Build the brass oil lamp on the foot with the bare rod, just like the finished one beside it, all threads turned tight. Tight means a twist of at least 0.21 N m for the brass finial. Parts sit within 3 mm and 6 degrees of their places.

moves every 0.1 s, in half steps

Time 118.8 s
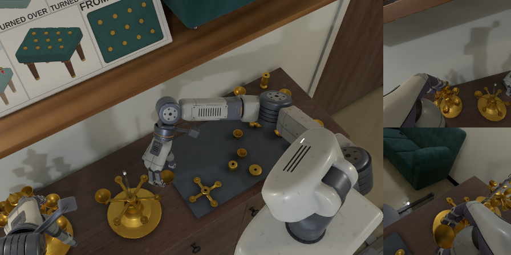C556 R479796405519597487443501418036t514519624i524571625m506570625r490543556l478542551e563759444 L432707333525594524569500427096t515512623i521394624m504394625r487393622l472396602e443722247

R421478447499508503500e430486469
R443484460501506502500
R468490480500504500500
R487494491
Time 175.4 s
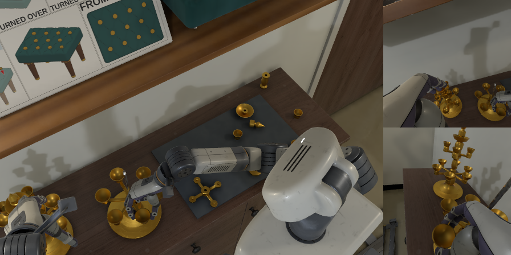C556 R465800376495591458401500512038t515518624i524572626m506570625r490543556l478542551e564788419 L432707333525594524569500427096t515512623i521394624m504394625r487393622l472396602e444721246

Rt500490500i500511500m500512500r500499502l500499501
Rt500490500i500511500m500512500r500500504l501497503
Rt500494500r500499504l500499504
Rt500499500r500498506l500499503
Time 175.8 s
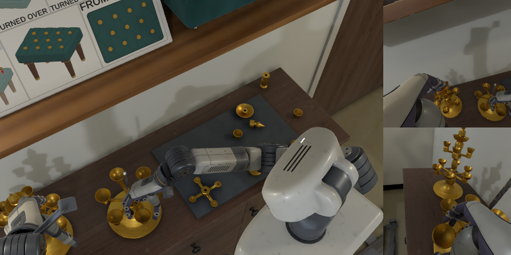C556 R465800376495591458401500512059t515509624i524583626m506583625r490542559l478540554e564788419 L432707333525594524569500427096t515512623i521394624m504394625r487393622l472396602e444721246

Rr500498505l500501504
Rr500499504l501499504
R500492500l501499504
R500478500r500500502
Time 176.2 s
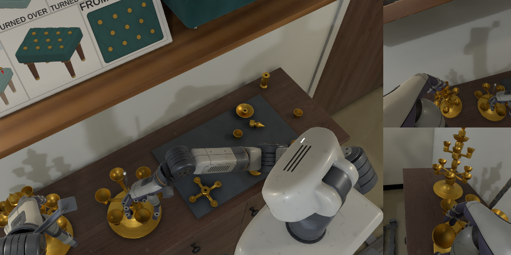C556 R465800376495591458401500512059t515510624i524584626m506584625r490540565l479539558e564788419 L432707333525594524569500427096t515512623i521394624m504394625r487393622l472396602e444721247

R508464512498504501500t500505500i500495500m500495500
R523460534500508500500
R545466561500514500500t500505500i500495500m500495500
R561476582500520500500t500504500i500495500m500496500
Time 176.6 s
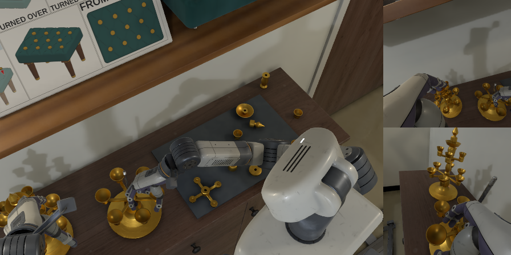C556 R468793382493591459401500517050t515514624i524579626m506579625r490540566l479539559e566787423 L432707333525594524569500427096t515512623i521394624m504394625r487393622l472396602e444721246

R569484593498524501500t500501500i500499500m500499500
R571490597500526500500t500505500i500497500m500497500r500500499l500500499
R569492598500526500500t500501500m500499500r500499500l501500500
R571496597500524500500t500506499i500496499m500497499r500500499l500500499
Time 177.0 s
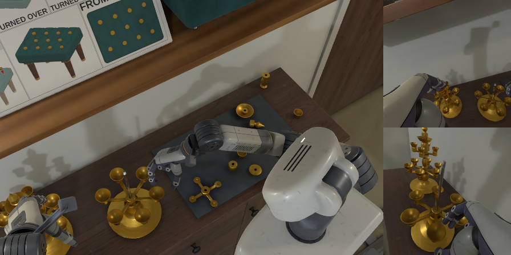C556 R482790401485591460406499533043t515518624i524576626m506576625r490540565l479539559e583787429 L432707333525594524569500427096t515512623i521394624m504394625r487393622l472396602e444721246

R571500597500524500500t501500500i500499500m500500501r500500501l500500501
R571506597500524500500t500499500i500501500m500500501
R568510596499526498500m500501500
R571514597499526498500
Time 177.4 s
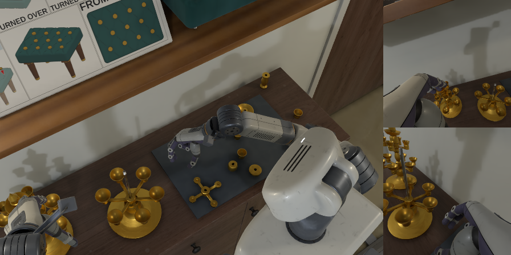C556 R495791420479590463413499549043t515518624i524576625m506576626r490540566l478539560e602784433 L432707333525594524569500427096t515512623i521394624m504394625r487393622l472396602e444721246

R571516597500526500500
R570516595500524500500
R567516594500524500500
R569516598500526500500
